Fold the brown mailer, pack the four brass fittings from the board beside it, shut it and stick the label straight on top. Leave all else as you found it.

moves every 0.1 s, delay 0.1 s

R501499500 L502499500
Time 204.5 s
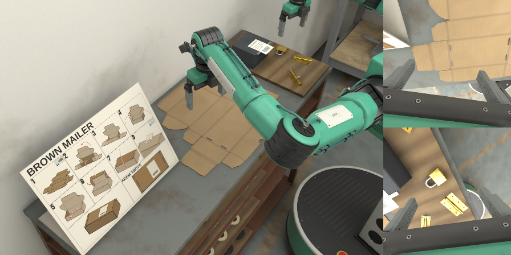C548 R600739605500600500581500558110e684714631 L510721482500600500581500559110e558679403

B499502501
B495507503
L501499498 B490515505
B485523508
B480530511
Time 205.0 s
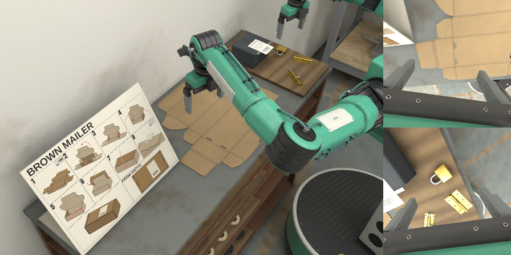C548 R597740599500600500581500559110e682714627 L509721475500600500580501560110e557679398

R501499498 B475535513
L501499499 B472541515
B469546517
B466550518
B463553519
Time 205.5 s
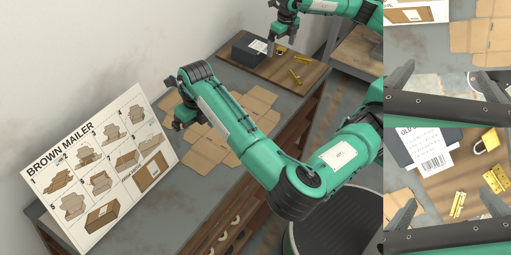C548 R580740565500600500577500564110e663714597 L500721436500600500576500564110e554679360

B461556521
B460557522
B460558521
B461557521
B462555520
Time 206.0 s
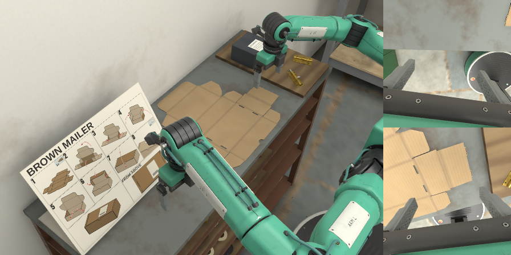C548 R563739520500600500571500570110e643714559 L494721385500600500571500570110e553679315

B464552519
B467549518
B470544517
B473539515
B477533512
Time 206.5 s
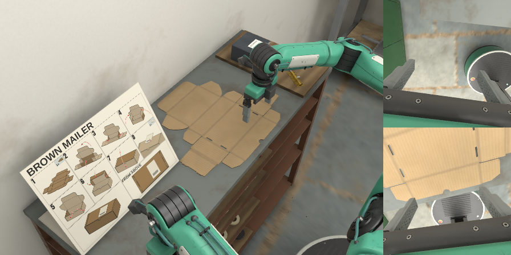C548 R551739483500600500567500575110e628714527 L491721344500600500566500575110e554679277

B482527510
B487520507
B492512505
B496505502
hold
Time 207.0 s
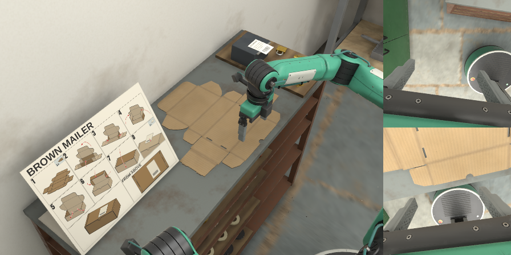C548 R547739469500600500565500576110e624714515 L491721328500600500565500576110e555679264

hold
hold
hold
hold
hold
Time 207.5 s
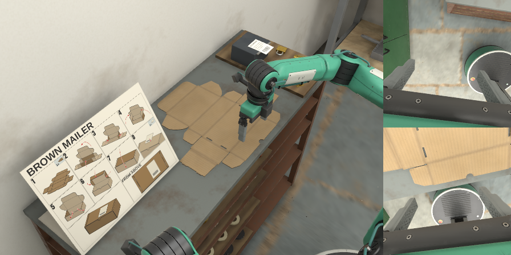C548 R548739469500600500565500576110e624714515 L491721328500600500565500576110e556679263

hold
R511499481486497499460e508499507 L521510512505499496500
R521499461472495498460e516502512 L541522524510499492500e502508496
R525498454467494498460e515518511 L549526529512499490500e509510490
R525498453466494498460 L549525529513498490500
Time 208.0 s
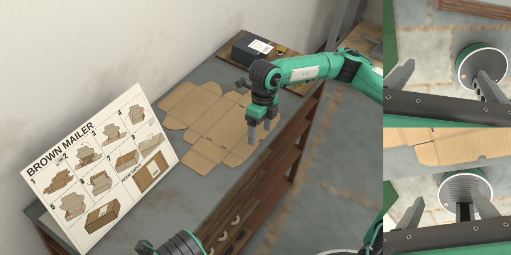C548 R553739458503597475561518577072e627714517 L501727335507599509563488576110e558681261

R523497454466495497466 L548526529513498489500
R522494457466497497500 L547526529513498489500
R520489464466501495500 L547525530512498489500
R517482471467505493500 L545523532511499491460
R514477476468508492500 L535519538508499494460
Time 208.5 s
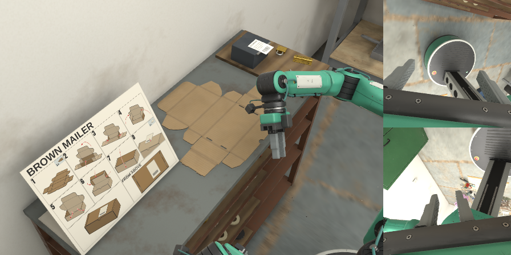C548 R565736437510564424561556555030e634737519 L526742352525592532556460573110e563684257

R513476480469509491500 L524513543505499497460
R509480487474509491500 L512507542502499499460
R505485493480508492500e516524497 L504502537499500501465
R504487495484507492500 L501500534498500502500
R503489497485508492500 L501500533498500502500
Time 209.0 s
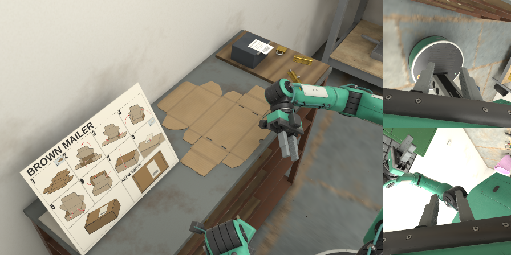C548 R569725429502519402578561514030e644757517 L533747375526590535554456571035e542707266

R501490500485509490500 L501500534498500503500
R500491502485509489500 L500499537498500503500e462562553
R499492504485510488500 L500499540497500503500
R498493507483513485500 L500500548497500504500
R495495510481515481500 L500501556496500505500
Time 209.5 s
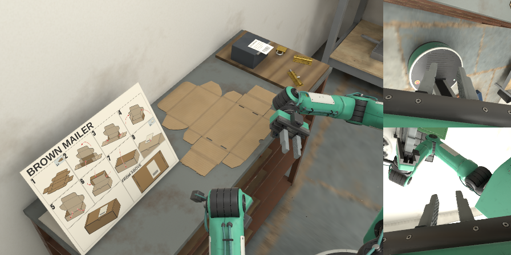C548 R569721430487495401589544487030e651765516 L532748393522592532556461573035e525734288

R494500513480516478500 L500500560496500505500e474514579
R494505515481516477500 L500500561496500505500e479498572
R495510517482516476500 L500500560496499506500e483485564
R495514519483516476500 L500500559496499506500e488483563
R496518520483515476500 L499500559497500505500e493479561
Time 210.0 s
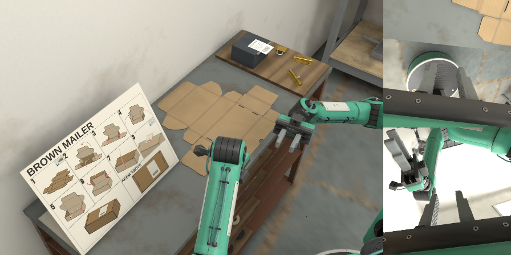C548 R565724438452476415588494452030e669771518 L530748426513596524558473577035e511739328

R498522521483515475500 L498501559497500505500e497480558
R501526522483516475500 L498501559497500505500e503485561
R503529524483517476500 L498502559496500505500e508490562
R505530525483517477500 L498501559496499505500e512488560
R508530525483517478500 L498501559497499505500
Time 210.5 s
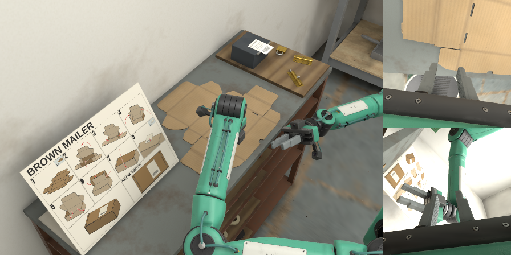C548 R564740452418485445551437442030e690760527 L528749461504599514560486579035e511728368

R513529526482518480500 L498501559497500505500
R517528528480520482500 L497502559497500505500
R520526529479521484500 L497502559497500505500
R522521530479521487500 L497503556497500504500
R526513530478522493500 L498510548498500504500
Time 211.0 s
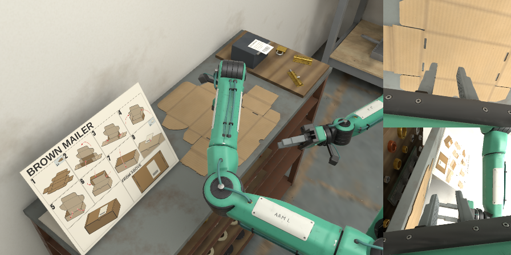C548 R572753466403499477510410458030e703755528 L527749491496600507560497580035e522721394

R530505530478523498500 L499519536499500503500
R533501530478523502500 L501531521
R531504526480521504500e531512481 L502536509501500501500
R524521515486515503500 L500525502
R516533504493508502500 L499508499
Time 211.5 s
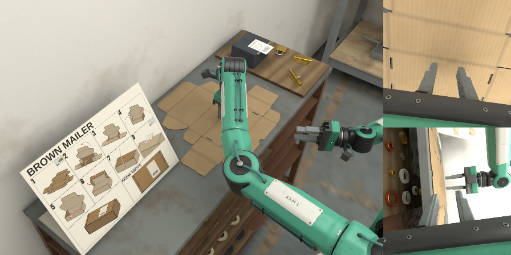C548 R589760483402501518499400498030e725763517 L527763505493600504560501580035e535723411

R509523499
R503508498500501500500
hold
hold
hold
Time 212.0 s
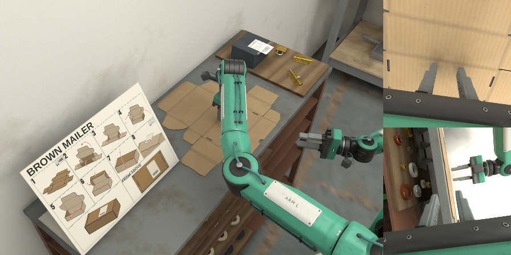C548 R591767483402501521499400500030e728766513 L527763506493600505560501580035e535723411

hold
R500498498 L500498498
R500497497 L500498497
L500498497
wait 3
L500501499
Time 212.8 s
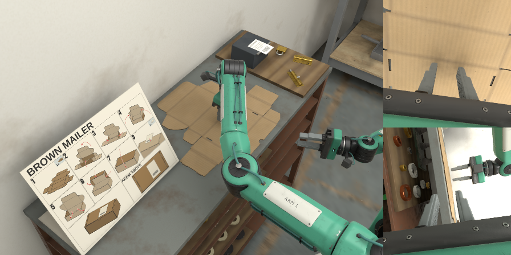C548 R591766482402500521500400500030e727766513 L527763505493600505560500580035e534723410

L500503499
L500505498
L501505498
L501505498e500499500
L500505499
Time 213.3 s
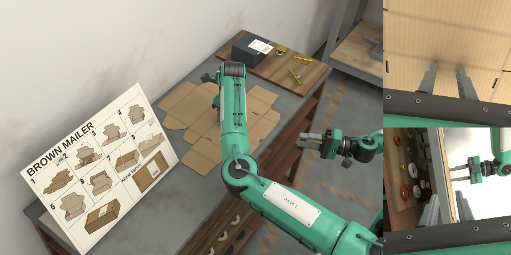C548 R591766482402500521499400500030e727766513 L527766505493600505560500580035e534724410

L499504499
L501505499
L500499499
hold
hold
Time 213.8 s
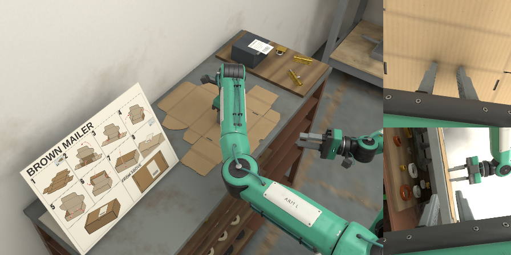C548 R591766482402501521499400500030e727766513 L527766505493600505560500580035e534724410

L501499498
hold
hold
L501502497
L504504495
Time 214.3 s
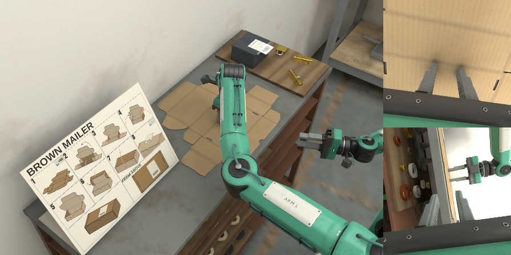C548 R591766482402500521500400500030e727766513 L527766505493600505560500580035e534724410

L511505490
L518505484
L522505481
L523505481
L523505481
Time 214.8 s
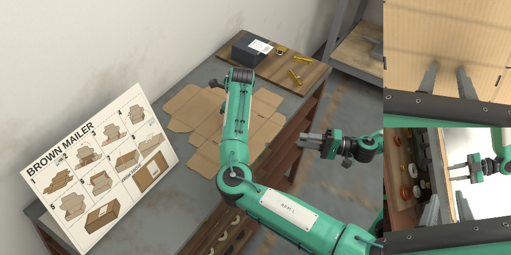C548 R591766482402501521499400500030e727766513 L536766498492600506560500580035e529728404

L523505481
L522505481e494508490
L521505482e495505492
L514505488
L506505494
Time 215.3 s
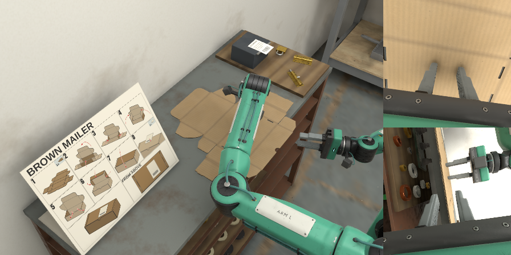C548 R591766482402500521500400500030e727766513 L545766491492599506560500580035e527730400

hold
hold
R479499499500505500500 L496491498500494497474
R459499498500509500500 L490479498501485494500
R458498498 L483481496503475490500
R470498499501502500470 L481490494504467487500
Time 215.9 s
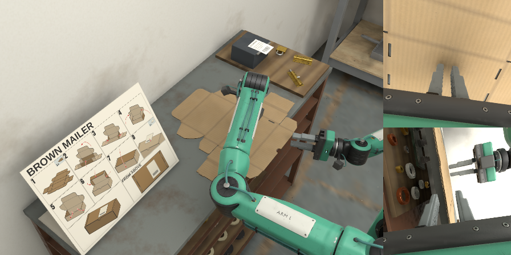C548 R582766482404500527500400500030e716775511 L544763490496600506551497586007e526729399

R485499499 L480495493504463486500
L481496493504463486500e490512480
L480497492504463487500
L480497492504463487500
L480496493505463486500
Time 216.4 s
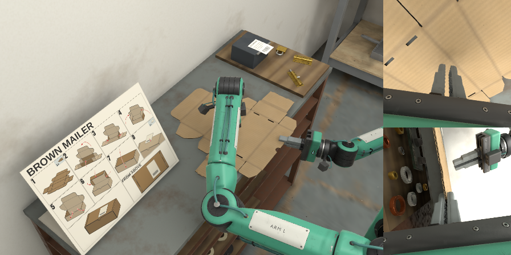C548 R574766482404500529500400500003e707780510 L532759487514597519478484596008e520737387

R501499499500499500500 L480497493505463486500
R506499498500494500500 L480497493504463486500
R512499497500488500500 L480497493504463486500e494513477
R516499498500485500500 L480497493504463487500
R517499500500485500500 L478499494504466488500
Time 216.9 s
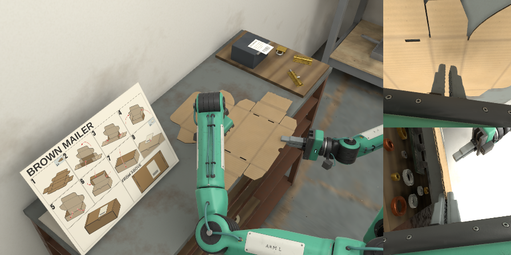C548 R577766482402500520500400500003e713775513 L522758483519591538423490563008e518744377

R517499502500485500500 L471508498503476491500
R516500503500486500500 L465515502501488495500
R510500502500491500500 L476512502500495498500
hold
hold
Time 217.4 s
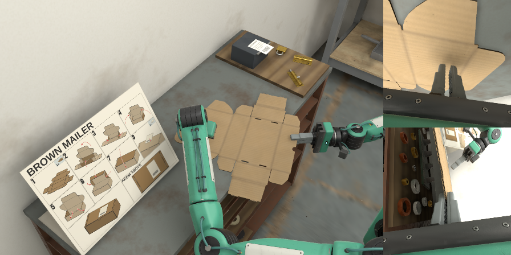C548 R584766483400501494499400500003e727762516 L508762483515586548404500529008e517748371

hold
hold
hold
L501499500
R500500500
L501499500
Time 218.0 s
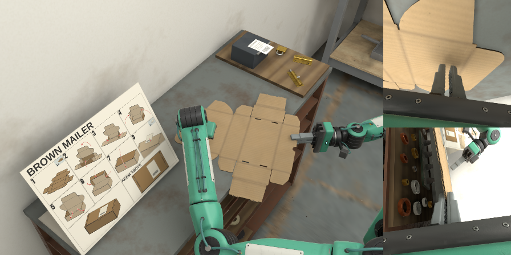C548 R584766483400501495499400500003e727762516 L508762483515586548404500529008e517748371

hold
R501499499
hold
L499501499
L498505498
R499494499499500497500 L497508498
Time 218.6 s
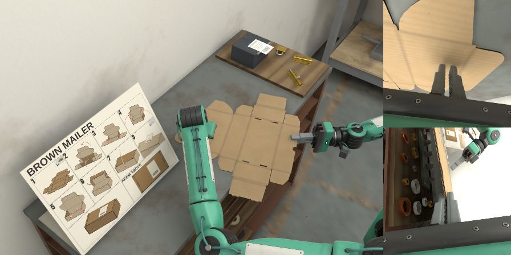C548 R585766483400501495499400500003e727762516 L508763483515586548404500529008e517749371

R497486500497500492500 L497507498
R497482501496500487500e484459528 L498505498
R498481501496500485500e484459524 L499504498500501500500
R496481501496500485500 L499505498
R494480502496500484500
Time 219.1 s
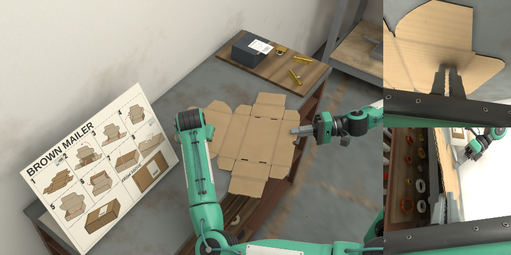C548 R583758484403522494477403507003e720742528 L507765483515586549405500530007e518750371

R492480502495500484500
R490480503495500483500
R487478504494501480500
R483475505494501477500 L500505499499500500500
R478474507493501475500
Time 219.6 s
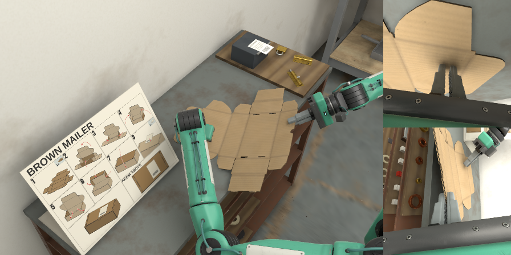C548 R579747485414550490449415516003e710726534 L506765483514586549405499530007e518750370

R473475508493501473500
R469477509493501473500
R467478509492501473500
R466481510493501474500
R464485510493501475500
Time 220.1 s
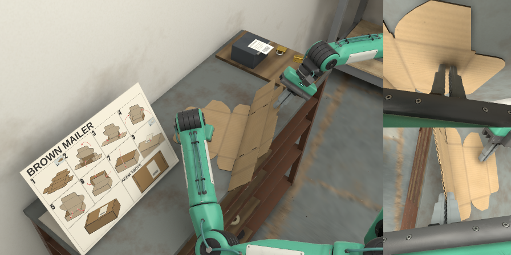C548 R566734489448583479415454525003e681709537 L506765483514586549405499530007e518749370

R462491511493501476500
R461495512494501477500e432484479
R461501512494501477500e431488473
R461506512494501477500e431495467
R466510511494501479500e436500464
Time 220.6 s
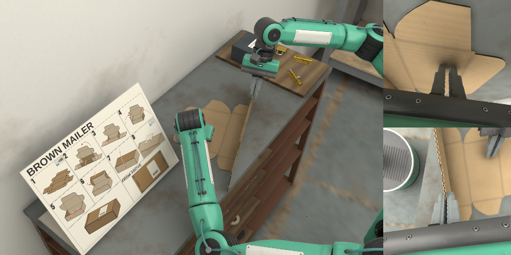C548 R547729495489594467404499528003e646699527 L506765483514586549405499530007e518750371

R471513509495502482500e442503462
R476514508496502485500e447505460 L501504498499500500493
R492511503499501495500 L500497492500500499500
R512505496504501508500 L500487483502499499500
R525501493506501516500 L501477480504499499500
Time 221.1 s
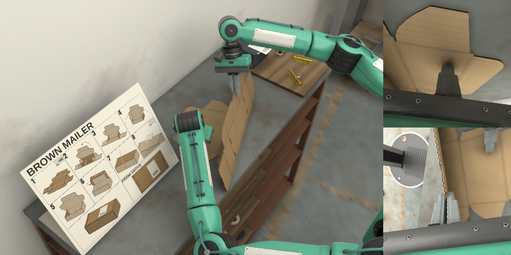C548 R537730498507592461406519528003e626697514 L506764479515585550404500529000e517750367

R531502491507501519500 L500477472509498497500
R533504489508501521500 L495484460515497495500e496516445
R536507488508501523500e568511531 L491488451519496494500
R538510487509500524500e568512525 L491488448520496494500
R538514487509500525500 L495490456522497493500
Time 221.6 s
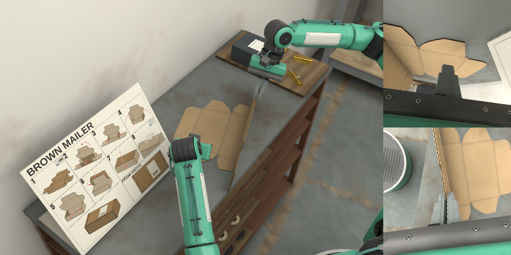C548 R556730492468591473407475528003e660701533 L504755458517567572403499523000e517758337

R536519488510500527500 L500494470525499492500
R534522489510501528500 L505497484528502492500
R533524489510500528500 L508499493530503492500
R529525490509500527500 L507500496524502493500
R524526491509500525500 L503500498512501496500
